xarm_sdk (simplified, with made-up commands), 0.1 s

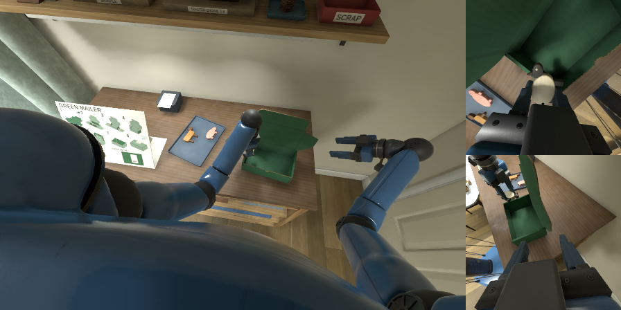R 590 -246 228, 20 75 -63, 97 -24 3, 64. L 522 103 118, 3 1 -100, -85 -53 -3, 42. Base. Camera 93 22 833, 46 17 -87, 33 -94 0
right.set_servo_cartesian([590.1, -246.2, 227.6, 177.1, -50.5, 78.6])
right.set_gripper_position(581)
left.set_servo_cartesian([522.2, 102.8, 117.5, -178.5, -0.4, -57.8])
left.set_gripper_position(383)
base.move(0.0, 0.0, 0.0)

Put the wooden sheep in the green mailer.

right.set_servo_cartesian([590.2, -246.2, 227.5, 177.1, -50.6, 78.6])
left.set_servo_cartesian([531.2, 48.6, 118.2, -179.0, -0.4, -68.3])
left.set_gripper_position(294)
base.move(-0.2, 0.0, 0.0)
